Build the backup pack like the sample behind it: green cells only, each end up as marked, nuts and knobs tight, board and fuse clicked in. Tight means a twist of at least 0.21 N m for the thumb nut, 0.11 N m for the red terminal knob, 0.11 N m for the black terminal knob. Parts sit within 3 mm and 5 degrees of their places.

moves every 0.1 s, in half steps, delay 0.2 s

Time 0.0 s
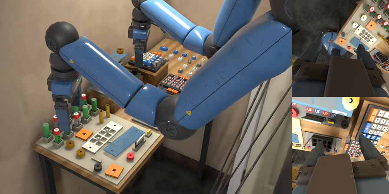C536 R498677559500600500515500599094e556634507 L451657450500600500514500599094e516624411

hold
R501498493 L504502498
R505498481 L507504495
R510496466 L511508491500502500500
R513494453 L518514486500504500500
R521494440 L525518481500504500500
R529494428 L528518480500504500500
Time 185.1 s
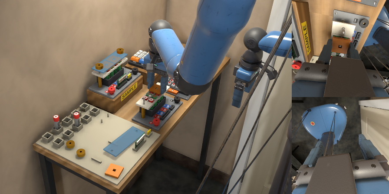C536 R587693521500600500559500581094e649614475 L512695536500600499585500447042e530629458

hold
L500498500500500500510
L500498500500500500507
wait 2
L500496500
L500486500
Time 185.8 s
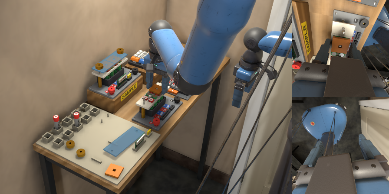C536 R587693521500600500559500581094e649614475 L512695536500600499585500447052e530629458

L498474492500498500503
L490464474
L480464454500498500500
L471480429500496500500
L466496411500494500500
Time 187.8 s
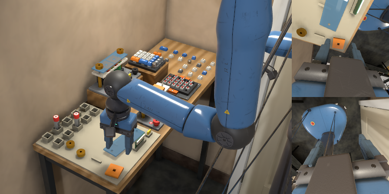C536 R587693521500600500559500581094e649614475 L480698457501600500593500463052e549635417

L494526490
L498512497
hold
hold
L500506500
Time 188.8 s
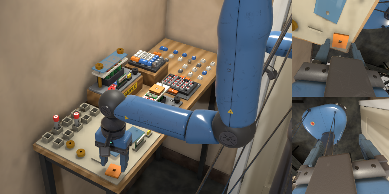C536 R587693521500600500559500581094e649614475 L478708452500600500593500463052e549635418

L500518500
L499514498
hold
L500502500
L501500502500500500486
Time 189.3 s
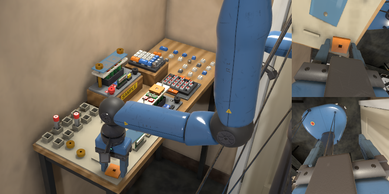C536 R587693521500600500559500581094e649614475 L478713452500600500593500463052e548636418

hold
hold
hold
hold
hold
hold
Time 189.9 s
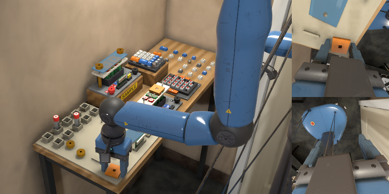C536 R587693521500600500559500581094e649614475 L478713453500600500593500463052e548636418

hold
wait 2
L500486500
L501472502
L505458518500502500500
L514448536500504500500
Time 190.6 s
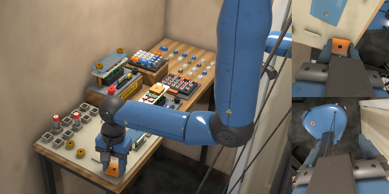C536 R587693521500600500559500581094e649614475 L478710453500600500593500463042e548635418

L522450559500504500500
L531458579502506499500
L534466589502506499500
L534470591502506499500
L534472591501508497500
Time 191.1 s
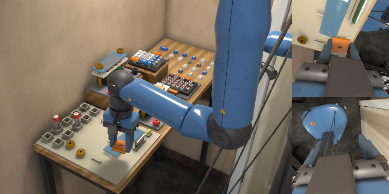C536 R587693521500600500559500581094e649614475 L484698468499600500591500459042e546636416

L535474593501508497500
L535474593500508500500
L535472593500508500500
L535472593502506499500
L535474593502506499500
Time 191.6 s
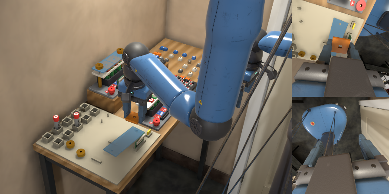C536 R587693521500600500559500581094e649614475 L494690495499600499588500452042e535636427

L534476591502506499500
L534478589500506500500
L532492581500504500500
L525508569
L515518542
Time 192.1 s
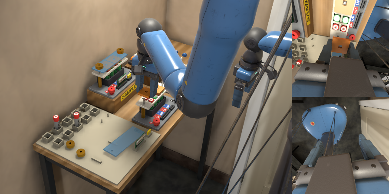C536 R587693521500600500559500581094e649614475 L503684518499600499585500448042e531634442

L507520517
L502514503502502499500
hold
hold
hold
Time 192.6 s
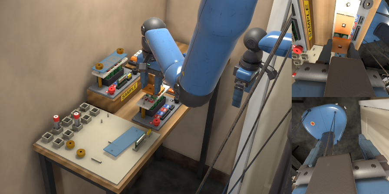C536 R587693521500600500559500581094e649614475 L506688526500600500585500447042e530632450

L499506498
L499514498
L499520498
L499520498
L499516498
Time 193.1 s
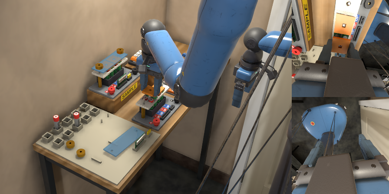C536 R587693521500600500559500581094e649614475 L506691526500600500585500447042e530632449

L500512500
L501510502
L500508500
L500504500
hold
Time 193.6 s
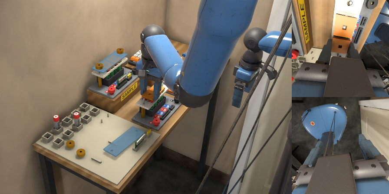C536 R587693521500600500559500581094e649614475 L506695526500600500585500447042e529632449

L500500500
hold
L500500500500500500510
L500500500500500500507
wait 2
L500496500
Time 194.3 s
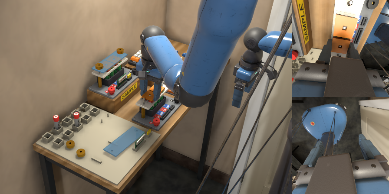C536 R587693521500600500559500581094e649614475 L506695526500600500585500447052e529632449

L499486498
L498476492500500500512
L483480466
L467490438500502500500
L456504419500504500500
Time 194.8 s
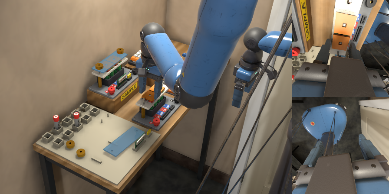C536 R587693521500600500559500581094e649614475 L504691523500600500585500447049e530633447

L451512410500506500500
L449518407500506500500
L449520407498506501500
L450520409498506501500
L451520410
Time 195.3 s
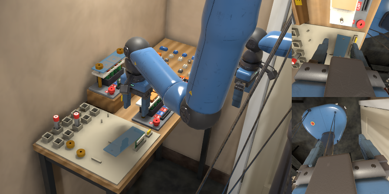C536 R587693521500600500559500581094e649614475 L491695498500600500582500443061e533636430

L455524417500502500500
L462526429
L473526453498502501500
L485522474
L492512491
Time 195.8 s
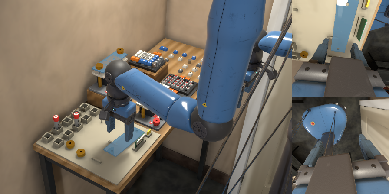C536 R587693521500600500559500581094e649614475 L480701478501600500581500441061e538636423

L497504499
hold
hold
L500508500
L500518500
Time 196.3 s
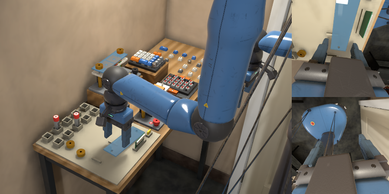C536 R587693521500600500559500581094e649614475 L479703477500600500581500441061e538636423

L501524502
L499526503
L500524500
L502518499
L500510500
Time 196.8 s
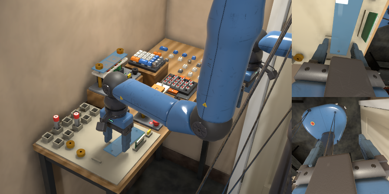C536 R587693521500600500559500581094e649614475 L479709477500600500581500441061e537636424

hold
hold
L500500500501500502485
hold
hold
hold
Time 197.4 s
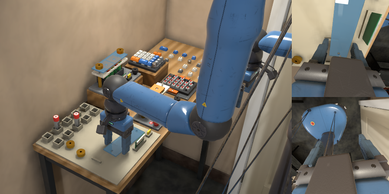C536 R587693521500600500559500581094e649614475 L479711477500600500581500441061e537636424

hold
hold
hold
hold
L500486500
L500470500
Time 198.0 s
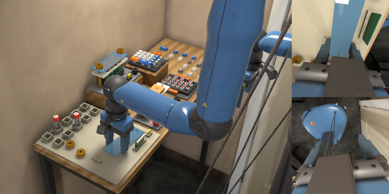C536 R587693521500600500559500581094e649614475 L479711477500600500581500441051e537636424

L503450501499498498500
L505432504501498497500
L512420521502498499500
L522420543502496499500
L534440564503496498500
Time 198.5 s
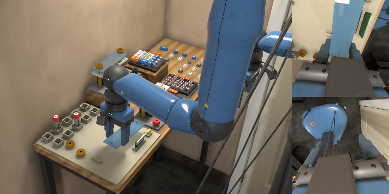C536 R587693521500600500559500581094e649614475 L480698478500600501581500442051e538636423

L543466579505496497500
L548486588
L548496592502496496500
L548500592504496495500
L549500590505496497500
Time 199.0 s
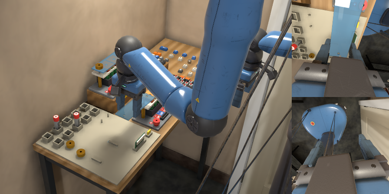C536 R587693521500600500559500581094e649614475 L491686498501600503583501444051e533636431

L544500581
L537500569503498498500
L526500550
L517498530
L508498514
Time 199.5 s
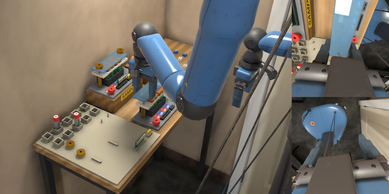C536 R587693521500600500559500581094e649614475 L502687520503600506585501447051e530634443

hold
hold
hold
hold
L500508500
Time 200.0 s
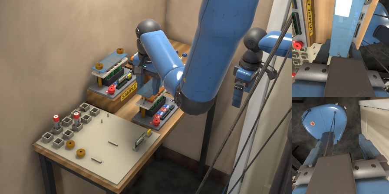C536 R587693521500600500559500581094e649614475 L504686522503600506585501447051e530634444

L500516500500498500500
L499518498
L499516498
L500514500
L500512500
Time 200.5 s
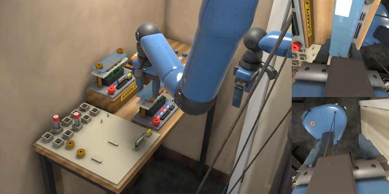C536 R587693521500600500559500581094e649614475 L504690522503600506585501448051e530634444

L500512500
L500512500
L500508500
L500502500
hold
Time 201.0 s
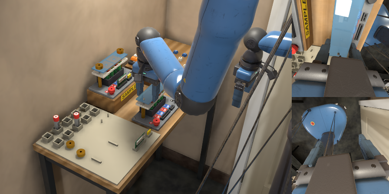C536 R587693521500600500559500581094e649614475 L504693522503600506585501448051e530634444

hold
L500500500500500500510
L500500500500500500508
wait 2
L500492500
L499482498
L491472492500488500477
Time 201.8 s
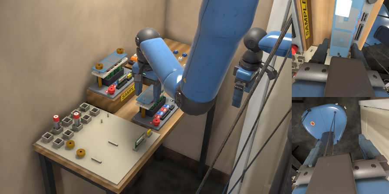C536 R587693521500600500559500581094e649614475 L504694522503600506585501448059e530634444

L473462481499470498500
L452468468496450498500
L435486454496432498500
L430502450496422498500
L432510453495420496500
